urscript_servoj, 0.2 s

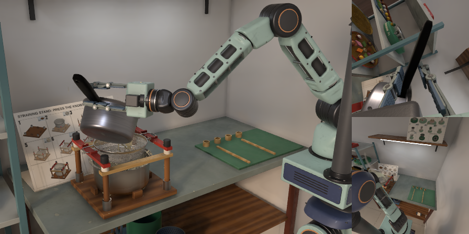R joints -67 35 6 98 44 -54 -115, 417 656 1262, 80 61 0, 10 -12 99, 38. Torso joints 424. Base. Camera -587 1080 1551, 77 -56 -32, -58 -81 1
servoj([-1.1614, 0.6029, 0.1117, 1.7173, 0.7704, -0.9496, -1.9987])
rq_move(186)
set_torso([0.424])
set_base([0.000, 0.000, 0.0000])

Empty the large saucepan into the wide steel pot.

servoj([-1.1545, 0.5888, 0.1181, 1.7215, 0.7743, -0.9424, -1.9849])
rq_move(255)
